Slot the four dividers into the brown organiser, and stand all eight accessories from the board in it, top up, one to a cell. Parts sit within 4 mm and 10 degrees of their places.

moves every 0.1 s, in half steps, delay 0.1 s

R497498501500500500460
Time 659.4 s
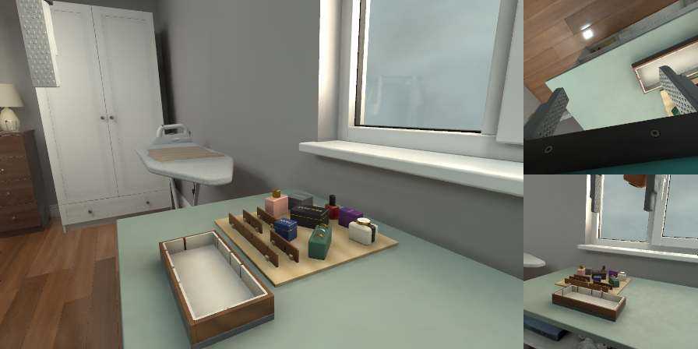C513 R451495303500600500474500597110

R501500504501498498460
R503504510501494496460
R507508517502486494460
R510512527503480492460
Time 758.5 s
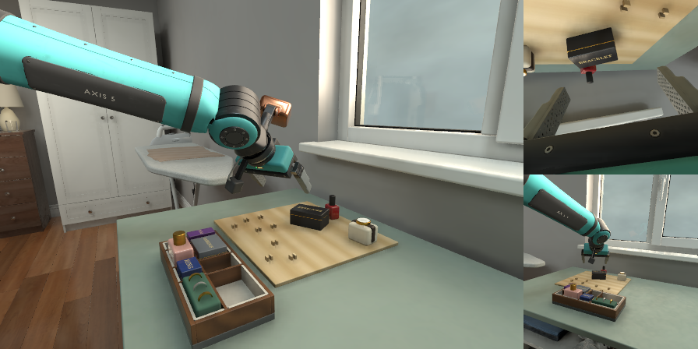C513 R511546408539568562416500554106

R582554561
R559556544
R537552528
R519538513
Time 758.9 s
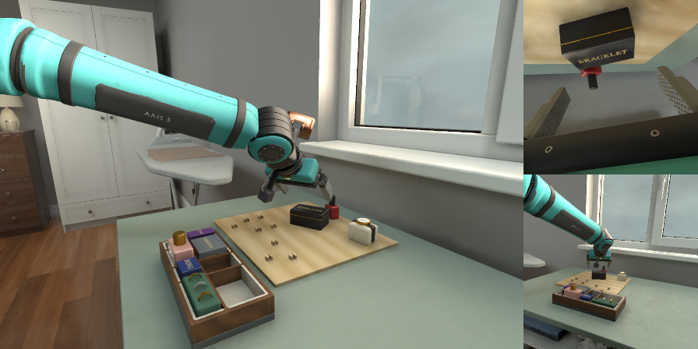C513 R525555418539568562416500554106

R507520505
R500508500
hold
hold
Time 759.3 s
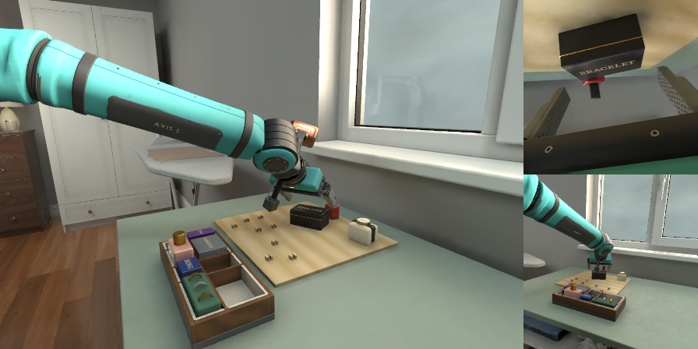C513 R526559419540568562416500554106

hold
R500506500
R500516500503502499500
R500522500
R498520499
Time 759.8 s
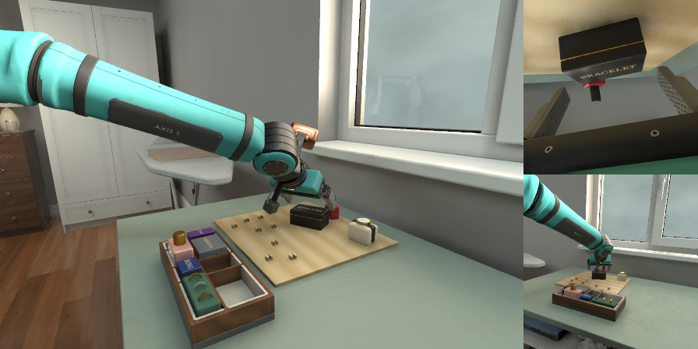C513 R527561419540567562416500555106

R499516497500500500500
R499512497
hold
R498502499
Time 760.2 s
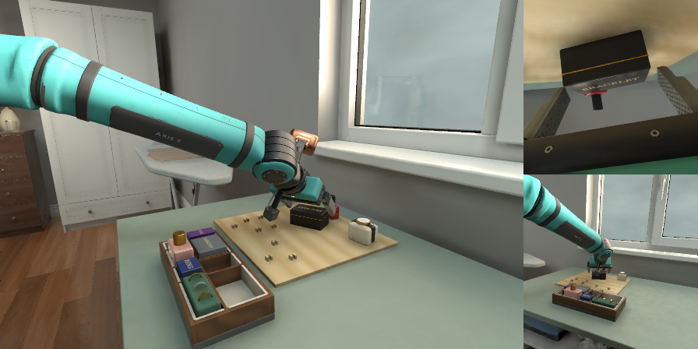C513 R527564419540567562416500555106

hold
R498498499500500500469
hold
hold
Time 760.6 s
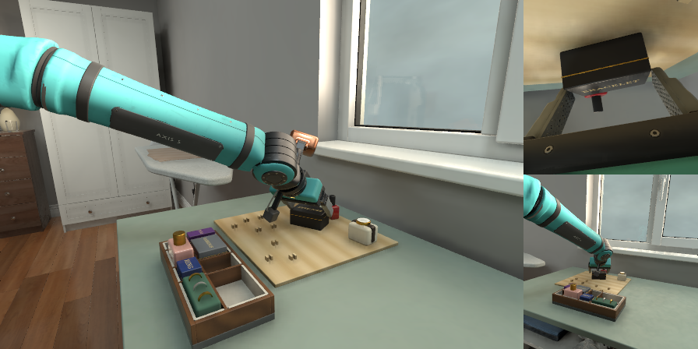C513 R526564419540567562416500555084

hold
R499494497
R496480494500500500492
R491462484500502500500
R478444465500506500500
